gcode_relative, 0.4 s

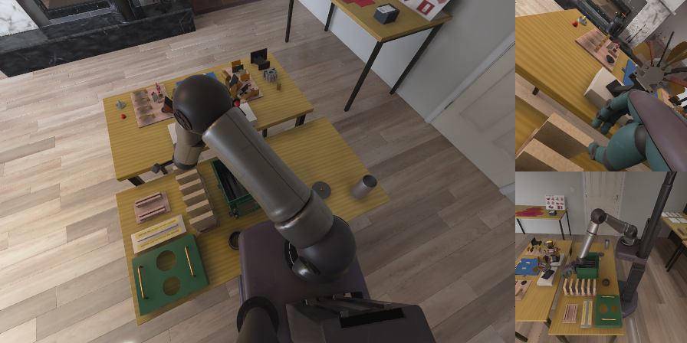R 519 380 197, 11 3 -99, 94 32 12, 19, tips 15 30 124, 24 64 125, 6 64 125, -10 40 66, -22 39 60. Base. Camera 6 148 981, 46 -7 -88, -14 -99 0

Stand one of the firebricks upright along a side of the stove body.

G91 G1 X6.6 Y15.2 Z-27.3 A-0.8 B3.2 C-1.4 S18.8
